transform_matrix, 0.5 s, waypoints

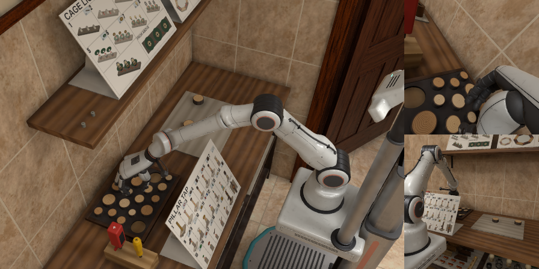R 762 274 91, 3 3 -100, 83 56 4, 39, tips 22 36 176, 33 97 178, 8 96 178, -14 58 92, -30 56 82. Base. Camera 87 1050 1523, 29 -61 -74, -90 -44 1
matrix: -0.563 0.826 0.029 0.762 0.826 0.562 0.031 0.274 0.009 0.041 -0.999 0.091; gripper: 0.039; thumb: 0.022 0.036 0.176; index: 0.033 0.097 0.178; middle: 0.008 0.096 0.178; ring: -0.014 0.058 0.092; little: -0.030 0.056 0.082
base: 0.000 0.000 0.000

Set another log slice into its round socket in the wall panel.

matrix: -0.432 0.902 0.030 0.773 0.902 0.431 0.017 0.076 0.002 0.034 -0.999 0.091; thumb: 0.022 0.037 0.176; ring: -0.014 0.057 0.093; little: -0.030 0.056 0.085
